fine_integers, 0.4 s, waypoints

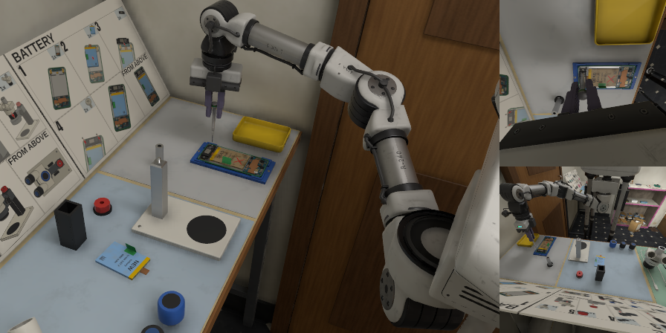R 795 -281 975, 0 0 -100, -91 -40 0, 14. Base. Camera 281 562 1577, 34 -72 -61, -86 -50 10
79492,-28132,97537,26310,-17145,41,1377,0,0,0

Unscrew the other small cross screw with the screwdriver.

79459,-28149,97520,15796,-27132,17,3,0,-2,-1
